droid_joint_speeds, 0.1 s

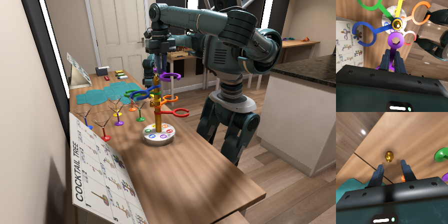R joints 84 82 -110 120 -104 68 -110, 334 -364 89, 1 0 -100, 49 87 1, 46. L joints 111 25 -89 95 -70 98 -18, 433 65 368, 0 0 -100, -100 -1 0, 13. Torso joints 469. Base. Camera 741 766 566, -38 -80 -46, -90 44 -2

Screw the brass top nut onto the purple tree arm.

[-0.02, 0.02, -0.02, 0.02, -0.08, -0.03, 0.04, 0.58, 0.00, 0.00, 0.00, 0.00, 0.00, 0.00, 0.00, 1.00, 0.000, 0.000, 0.000, 0.00]
